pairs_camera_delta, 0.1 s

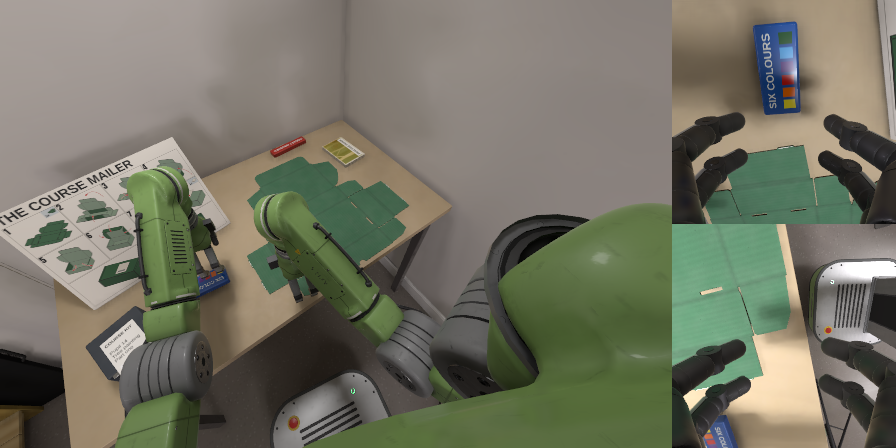R -92 135 654, 0 59 81, 41 74 -54, 62, tips 18 -39 140, 18 39 140, -18 39 140, -18 -39 140. L -327 87 689, 0 59 81, -41 -74 54, 66, tips 18 41 143, 18 -41 142, -18 -41 142, -18 40 142. Base. Camera 719, 0 -59 -81

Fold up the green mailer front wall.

R: position x=+1 y=+0 z=+0 grip=+1 thumb thumb_x=+0 thumb_y=+0 thumb_z=+0 index index_x=+0 index_y=+0 index_z=+1 middle middle_x=+0 middle_y=+0 middle_z=+1 ring ring_x=+0 ring_y=+0 ring_z=+0 | L: position x=+1 y=+0 z=+0 grip=+1 thumb thumb_x=+0 thumb_y=-1 thumb_z=+0 index index_x=+0 index_y=+0 index_z=+0 middle middle_x=+0 middle_y=+0 middle_z=+0 ring ring_x=+0 ring_y=+0 ring_z=+0 | base forward=+21 left=-51 turn_left=-0.4
